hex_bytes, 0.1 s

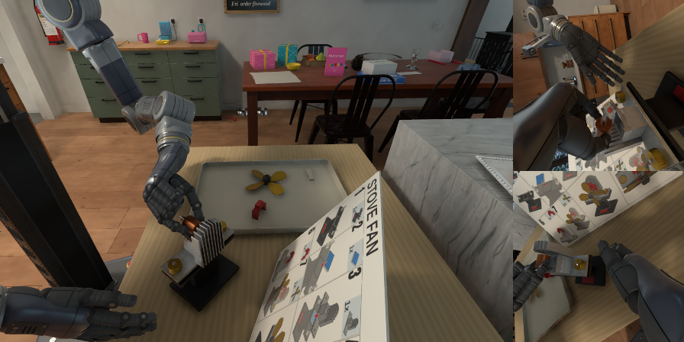R -235 374 266, 28 29 92, 74 54 -40, 29, tips 55 104 74, 27 143 97, 4 154 102, -18 145 97, -40 123 85. L -121 334 336, 63 59 -51, 63 0 78, 11, tips 15 -28 124, 15 -64 125, 6 -45 63, -10 -43 56, -22 -42 51. Base. Camera 497, 0 56 83, 100 1 0

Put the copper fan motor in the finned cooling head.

800800800800800800B17800800800800800800800800800800800800800800800807805806800800800FFF800800800800800800800800800800800800800800800800800800
